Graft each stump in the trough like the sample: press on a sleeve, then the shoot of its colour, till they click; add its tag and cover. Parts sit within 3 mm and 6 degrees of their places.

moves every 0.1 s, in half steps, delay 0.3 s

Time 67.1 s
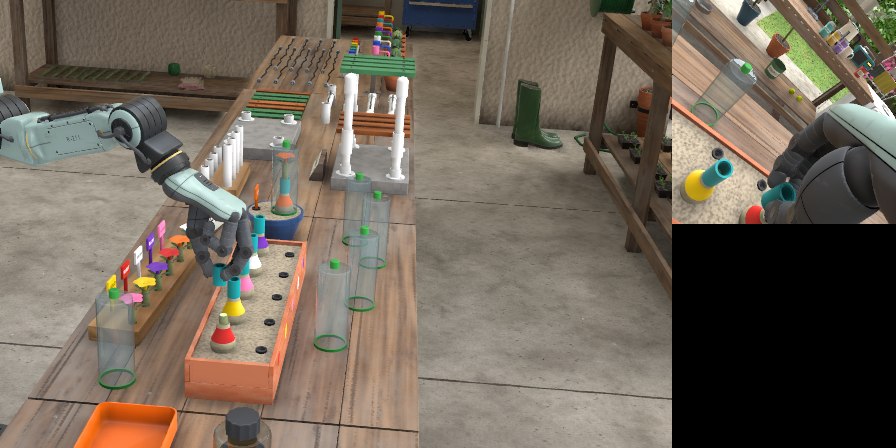C522 R464658590503598483599494484011t520542648i531571649m507572649r486552567e361620645

hold
R500500502
hold
R500502500
R500506500504500499500
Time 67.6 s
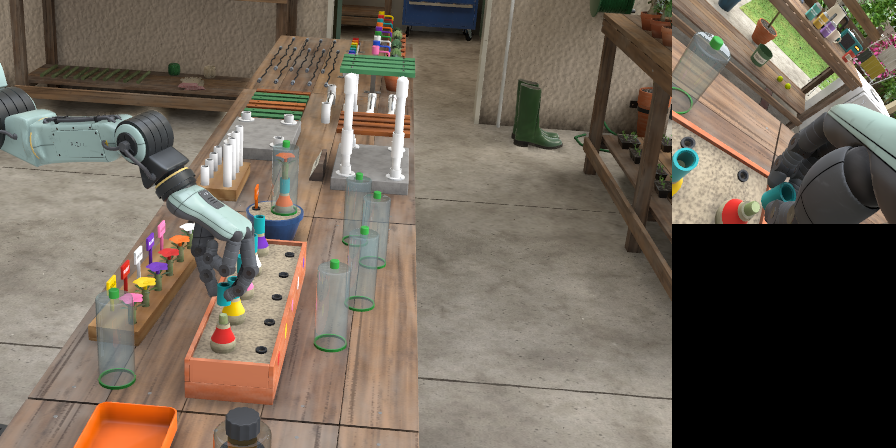C522 R467661580502598482597494476011t520542648i531571649m507572649r486552567e364616640

R498512500507500496500
R496518501507500496500
R496524501506500499500
R498528500
R500526502t501513496i498492498m500493497
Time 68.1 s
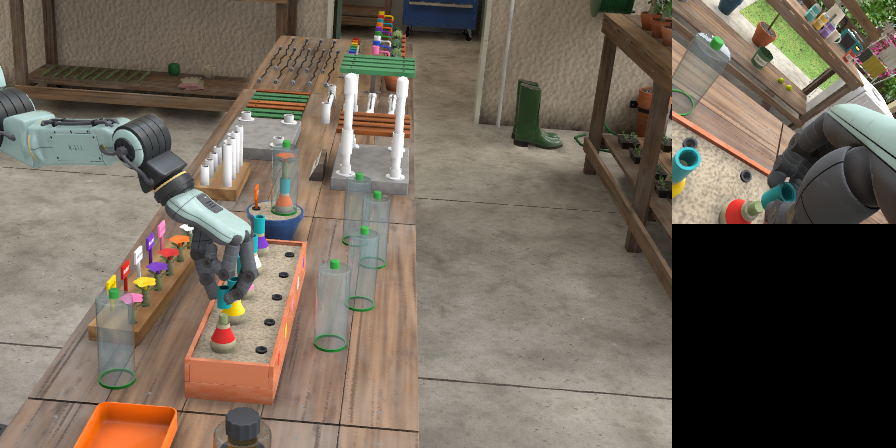C522 R467663580503599485597493475011t520542648i531571649m507572649r486552567e364616640

R500518502
hold
hold
hold
R500506500t501516495i499491497m500492497
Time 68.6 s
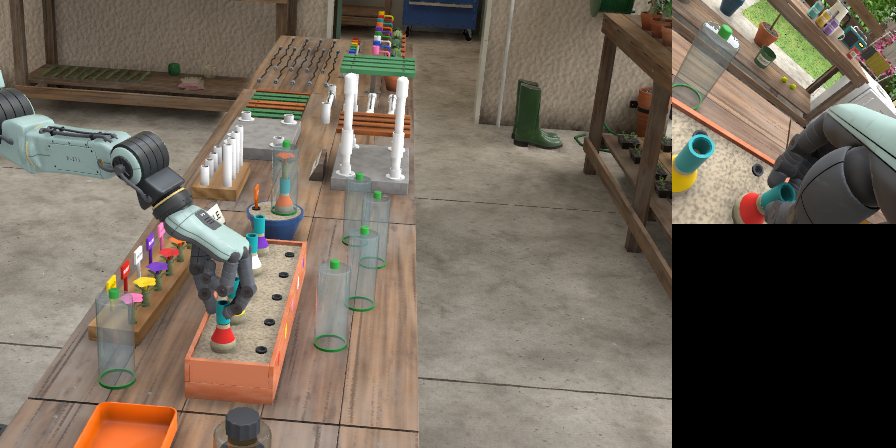C522 R466669580503599487597494475011t520541648i530572650m507572649r486552567e363616640

R500512500t502522492i498488495m500489495
R498516502t502523492i498487495
R496522503t503526490i497486495m500487494
R496528503t505530488i497485494m499485493
R495532503502500502500t505533485i497483493m499484492
